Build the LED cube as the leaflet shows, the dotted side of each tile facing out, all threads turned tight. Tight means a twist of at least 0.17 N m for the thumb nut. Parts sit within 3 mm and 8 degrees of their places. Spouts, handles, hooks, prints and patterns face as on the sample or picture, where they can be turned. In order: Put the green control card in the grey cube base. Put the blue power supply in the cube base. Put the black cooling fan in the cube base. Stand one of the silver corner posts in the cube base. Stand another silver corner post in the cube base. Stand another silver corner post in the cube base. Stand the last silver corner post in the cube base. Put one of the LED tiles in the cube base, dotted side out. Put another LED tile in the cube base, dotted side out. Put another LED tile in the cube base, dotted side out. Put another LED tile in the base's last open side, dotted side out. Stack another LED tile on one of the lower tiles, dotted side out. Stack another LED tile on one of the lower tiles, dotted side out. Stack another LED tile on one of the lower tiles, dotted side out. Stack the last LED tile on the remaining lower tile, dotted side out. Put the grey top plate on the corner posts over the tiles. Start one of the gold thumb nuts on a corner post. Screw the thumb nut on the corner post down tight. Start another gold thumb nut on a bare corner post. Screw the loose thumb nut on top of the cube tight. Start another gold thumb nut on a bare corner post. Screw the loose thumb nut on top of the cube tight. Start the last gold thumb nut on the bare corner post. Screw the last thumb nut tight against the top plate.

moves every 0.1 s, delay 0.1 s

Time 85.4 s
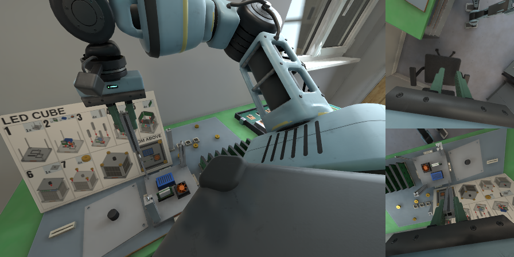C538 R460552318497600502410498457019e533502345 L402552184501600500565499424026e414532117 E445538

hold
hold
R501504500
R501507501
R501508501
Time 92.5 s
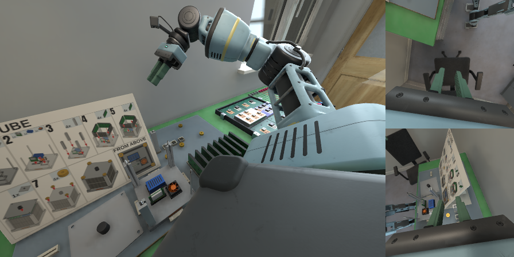C538 R466536360441569458442499581028e565522353 L402552184501600500565499424026e414532117 E445538

R500516499
R500529499
R500540499
R500548499
R500551499
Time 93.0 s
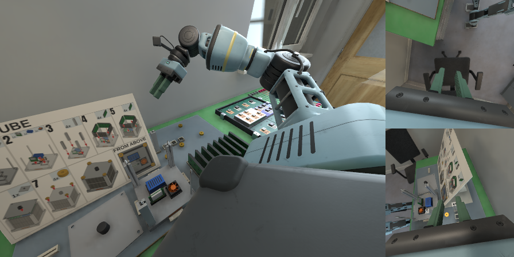C538 R466552360441569458442500581028e568527354 L402552184501600500565499424026e414532117 E445538

R500551499
R500551500
R500549500
R500544500
R500533500
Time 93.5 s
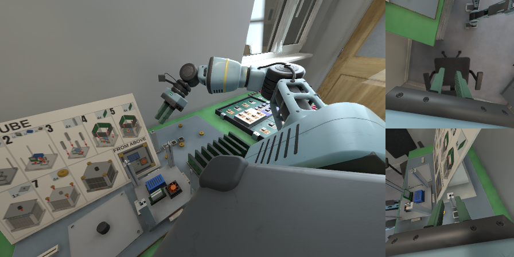C538 R466579359441569458442500581028e569534354 L402552184501600500565499424026e414532117 E445538

R500522500
R500511500
Re502504500
hold
hold
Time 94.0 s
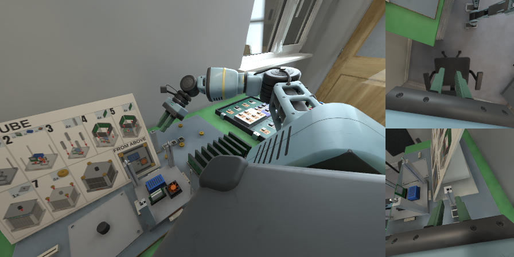C538 R466585359441569458442499581028e569536355 L402552184501600500565499424026e414532117 E445538

R496504497
R492509494
R488514491499500500500
R485517489
R483519488
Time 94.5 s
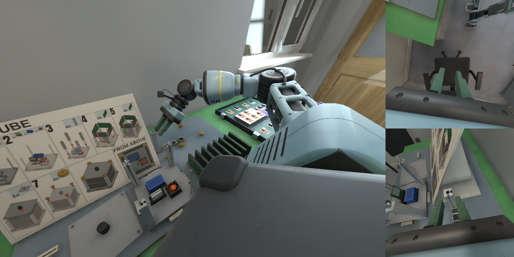C538 R461590356441568457442500581028e565537356 L402552184501600500565499424026e414532117 E445538

R483518488500499501500
R487515490
R490511493
R495506496
hold
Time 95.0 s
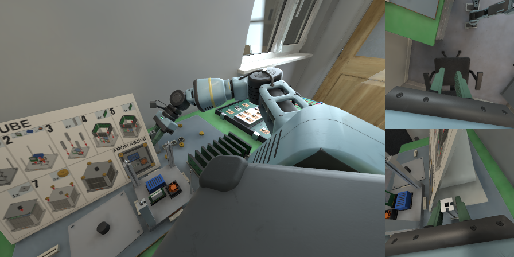C538 R455597351441568457441500581028e559538357 L402552184501600500565499424026e414532117 E445538

R500500501
R500500501500500500472
hold
hold
hold
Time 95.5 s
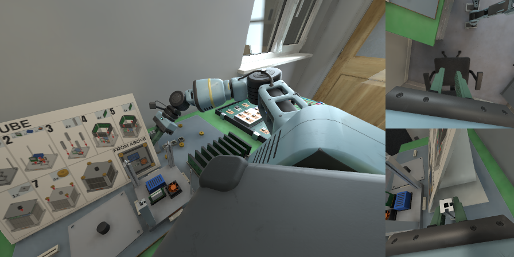C538 R455597352441568457441500581019e559538357 L402552184501600500565499424026e414532117 E445538

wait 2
R500496500
R500493500
R500490500
R500491500
R500493501
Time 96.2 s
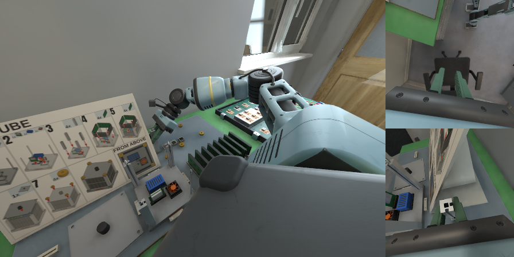C538 R455594352441568457441500581019e559536357 L402552184501600500565499424026e414532117 E445538

R501496503
R503497506
R506496508
R511492510
R513488510
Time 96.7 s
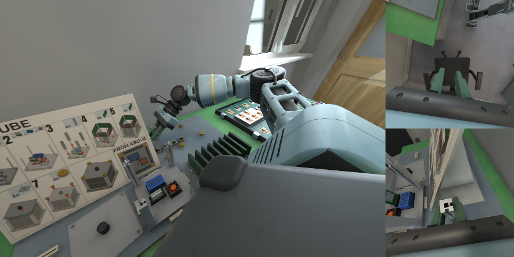C538 R458591355441568457441500581019e561536356 L402552184501600500565499424026e414532117 E445538

R509484506
R503480502
R500469500
R500459499500499500500
R503451495500496500500e503491498
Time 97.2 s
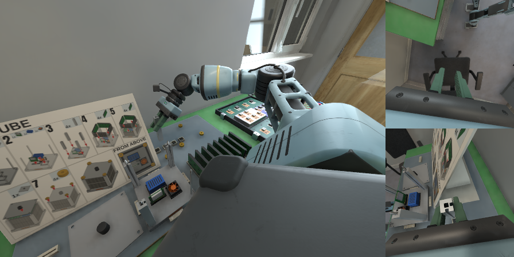C538 R460577356441568457441500580019e565532355 L402552184501600500565499424026e414532117 E445538

R508450488499491500500
R515456477499483500500
R522463467499476501500
R528473458499470501500
R532483453499465500500
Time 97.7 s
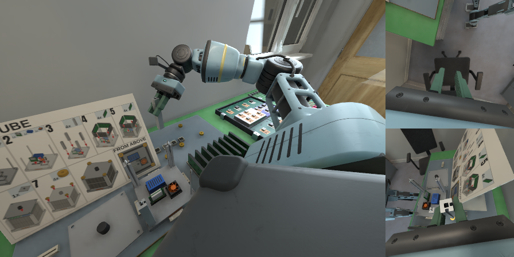C538 R469556343458567439417500556019e565528354 L402552184501600500565499424026e414532117 E445538

R534490451499463499500
R535493452499463499500
R535493453499462500500e488496501
R535493453499462500500
R536494454499463499500
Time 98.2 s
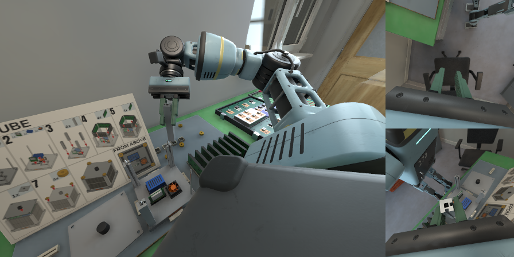C538 R488551318507567426400501492019e560525355 L402552184501600500565499424026e414532117 E445538

R535494456499463499500
R531496462499467499500
R526500468499473499500e482495500
R516508480499483500500
R506514492499492500500
